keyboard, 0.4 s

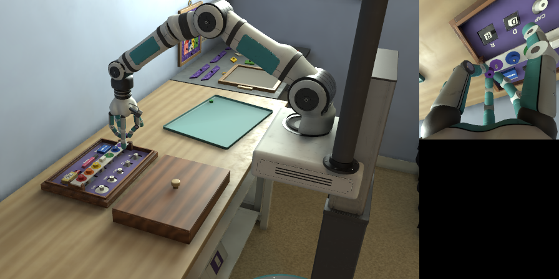R -283 772 1451, 0 100 0, -98 0 21, 15, tips 0 -15 146, 89 -29 145, 10 13 147, -9 12 147, -90 -29 145. Base. Camera 866, 2 48 88, 100 -4 0

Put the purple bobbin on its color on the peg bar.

> a14 f10 s10 q2 x14
